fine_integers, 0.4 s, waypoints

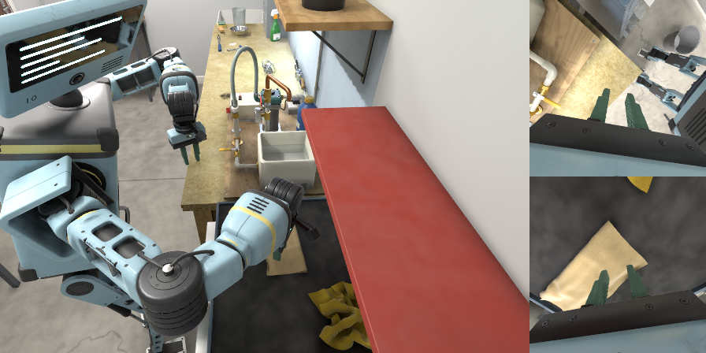R 456 -394 53, -1 0 -100, -73 -68 0, 32. L 327 25 100, -1 -1 -100, -99 -12 1, 28. Base. Camera 223 -810 746, 30 68 -67, 91 -41 0
45618,-39422,5313,28798,-12530,-94,3244,32674,2488,10045,23488,-20718,15,2823,0,0,0

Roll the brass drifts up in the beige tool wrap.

44018,-42320,5445,27195,-15692,-170,3244,32688,2498,10030,23490,-20719,10,2823,1,0,2
